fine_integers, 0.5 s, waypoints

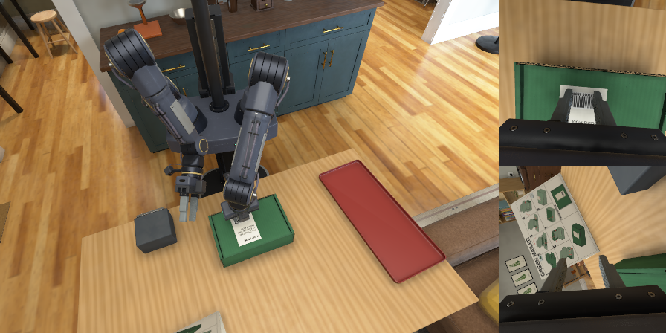R 515 -134 180, 85 -21 -48, -43 26 -87, 50. L 488 24 89, -20 -4 -98, -19 98 0, 32. Base. Camera 924 43 901, -62 4 -78, 15 99 -6
51466,-13403,18034,-12439,18595,-9778,5000,48803,2407,8894,2800,-29243,347,3168,0,0,0

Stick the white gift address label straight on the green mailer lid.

51493,-13394,18047,-12443,18599,-9774,5000,48412,4212,15003,2816,-29424,306,5964,8,-3,1
